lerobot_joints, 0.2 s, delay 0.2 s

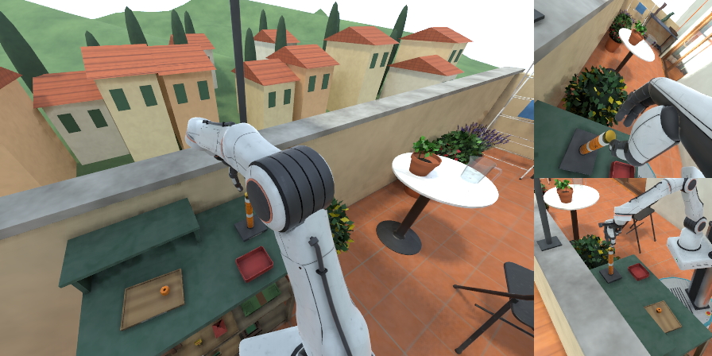R joints -22 24 83 -67 102 79, 639 95 1040, -1 0 -100, 15 -99 -1, 38, tips 21 37 177, 33 96 178, 9 96 177, -14 57 94, -30 55 85. Torso joints 488. Base. Camera 26 140 1566, 77 -15 -62, -20 -98 0
{"j1.pos": -22.3, "j2.pos": 23.9, "j3.pos": 83.2, "j4.pos": -67.2, "j5.pos": 101.9, "j6.pos": 79.1, "grip.pos": 28, "thumb_x.pos": 21.4, "thumb_y.pos": 36.7, "thumb_z.pos": 176.7, "index_x.pos": 33.5, "index_y.pos": 96.2, "index_z.pos": 178.0, "middle_x.pos": 8.6, "middle_y.pos": 95.9, "middle_z.pos": 177.5, "ring_x.pos": -14.3, "ring_y.pos": 56.8, "ring_z.pos": 93.8, "little_x.pos": -30.2, "little_y.pos": 55.4, "little_z.pos": 84.8, "t1.pos": 487.8, "forward.pos": 0.0, "left.pos": 0.0, "turn_left.pos": 0.0}

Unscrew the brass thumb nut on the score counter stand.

{"j1.pos": -22.0, "j2.pos": 30.2, "j3.pos": 76.2, "j4.pos": -69.1, "j5.pos": 113.5, "j6.pos": 84.8, "grip.pos": 28, "thumb_x.pos": 21.7, "thumb_y.pos": 36.7, "thumb_z.pos": 176.4, "index_x.pos": 33.6, "index_y.pos": 95.7, "index_z.pos": 178.0, "middle_x.pos": 8.6, "middle_y.pos": 96.0, "middle_z.pos": 177.6, "ring_x.pos": -14.4, "ring_y.pos": 57.7, "ring_z.pos": 93.6, "little_x.pos": -30.4, "little_y.pos": 55.4, "little_z.pos": 84.9, "t1.pos": 487.8, "forward.pos": -0.2, "left.pos": 0.2, "turn_left.pos": 0.0}
